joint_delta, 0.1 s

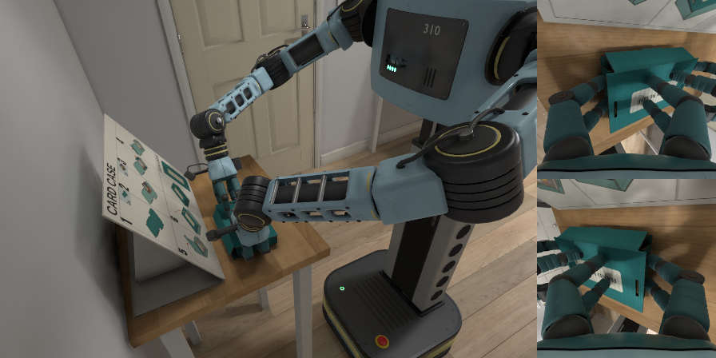R joints 52 37 -64 79 -95 68 -59, 524 -114 39, 2 49 -87, -1 -87 -49, 49, tips 19 -34 131, 19 32 131, -19 32 131, -19 -32 131. L joints 79 21 -105 70 -69 47 -53, 526 -5 39, 0 -50 -87, -1 -87 50, 48, tips 18 34 131, 19 -31 131, -19 -31 131, -19 32 131. Torso joints 756. Base. Camera 647 483 572, -29 -75 -60, -91 41 -8

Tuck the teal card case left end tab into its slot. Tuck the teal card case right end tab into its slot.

R504489495485497505500496t500503501i500499500m500498499r500500500 L496487499481503509496497t500497500i500500501m500501500r500500500 T499 B500500500
